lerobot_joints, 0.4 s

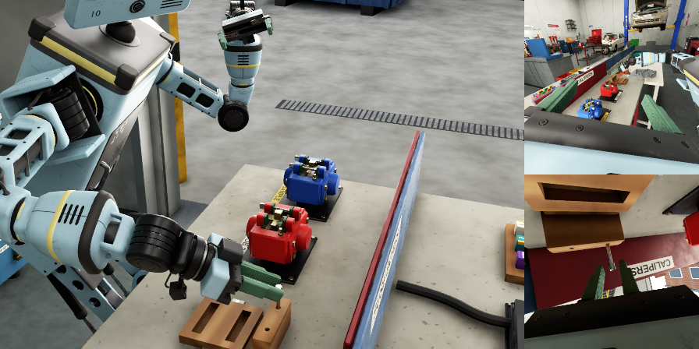R joints 136 93 -114 92 -58 26 143, 564 -574 974, 86 22 -46, -25 97 1, 26. L joints 75 15 6 132 -88 88 -18, 405 115 1206, 22 -97 -7, -94 -19 -30, 110. Torso joints 383. Base. Camera 654 -1344 1573, -13 88 -45, 99 14 0
{"right_j1.pos": 135.9, "right_j2.pos": 93.1, "right_j3.pos": -113.6, "right_j4.pos": 92.0, "right_j5.pos": -58.4, "right_j6.pos": 25.7, "right_j7.pos": 143.2, "right_grip.pos": 24, "left_j1.pos": 75.2, "left_j2.pos": 15.1, "left_j3.pos": 5.6, "left_j4.pos": 131.8, "left_j5.pos": -87.8, "left_j6.pos": 87.8, "left_j7.pos": -17.6, "left_grip.pos": 100, "t1.pos": 383.5, "forward.pos": 0.0, "left.pos": 0.0, "turn_left.pos": 0.0}

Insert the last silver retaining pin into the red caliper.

{"right_j1.pos": 135.9, "right_j2.pos": 93.1, "right_j3.pos": -113.7, "right_j4.pos": 92.0, "right_j5.pos": -58.4, "right_j6.pos": 25.6, "right_j7.pos": 143.1, "right_grip.pos": 0, "left_j1.pos": 75.2, "left_j2.pos": 15.1, "left_j3.pos": 5.6, "left_j4.pos": 131.8, "left_j5.pos": -87.8, "left_j6.pos": 87.8, "left_j7.pos": -17.7, "left_grip.pos": 100, "t1.pos": 383.5, "forward.pos": 0.0, "left.pos": 0.0, "turn_left.pos": 0.0}
